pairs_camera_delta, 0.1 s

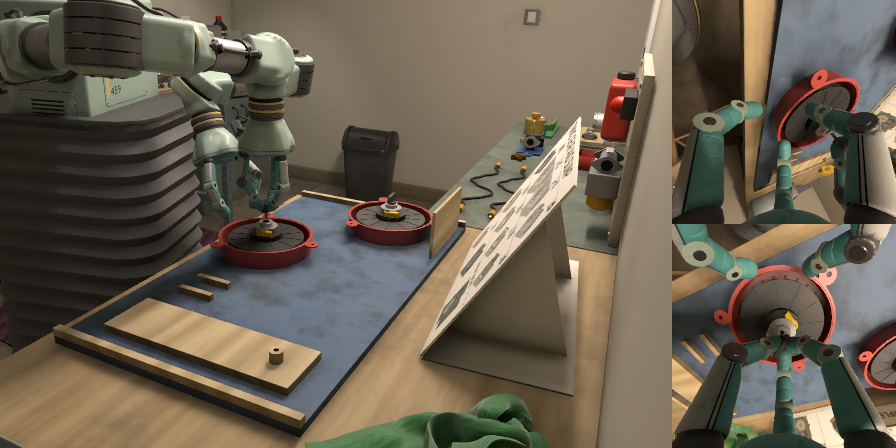R -120 -38 1031, -3 93 37, 97 -5 22, 5, tips 0 -12 147, 7 5 146, -9 5 145. L -192 -31 1109, 30 95 1, 94 -29 19, 56, tips 0 35 146, 31 -18 146, -31 -18 146. Base. Camera 452, 3 -93 -37

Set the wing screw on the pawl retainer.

R: position x=-1 y=+7 z=+2 grip=-5 thumb thumb_x=+0 thumb_y=+9 thumb_z=-4 index index_x=-5 index_y=-9 index_z=-4 middle middle_x=+1 middle_y=-4 middle_z=-2 | L: grip=+1 thumb thumb_x=+0 thumb_y=+0 thumb_z=+0 index index_x=+0 index_y=+0 index_z=+0 middle middle_x=+0 middle_y=+0 middle_z=+0 | base forward=+0 left=+0 turn_left=+0.0
